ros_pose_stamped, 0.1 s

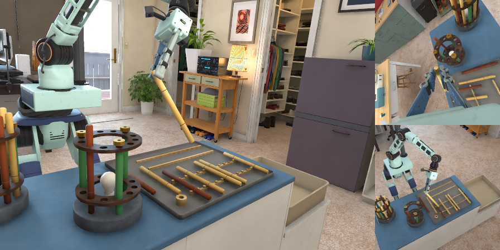R 632 75 1079, 30 -53 -79, -93 4 -37, 15. Base. Camera 1232 -363 1131, -71 66 -25, 67 74 7
pose: {position: {x: 0.6320, y: 0.0754, z: 1.0789}, orientation: {x: 0.617, y: -0.718, z: 0.316, w: 0.065}}
gripper: {position: 0.0146}
base: {forward: 0.0000, left: 0.0000, turn_left: 0.000}

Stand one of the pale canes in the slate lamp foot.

pose: {position: {x: 0.6439, y: 0.0276, z: 1.1139}, orientation: {x: 0.671, y: -0.647, z: 0.346, w: 0.111}}
gripper: {position: 0.0000}
base: {forward: -0.0001, left: 0.0000, turn_left: 0.000}
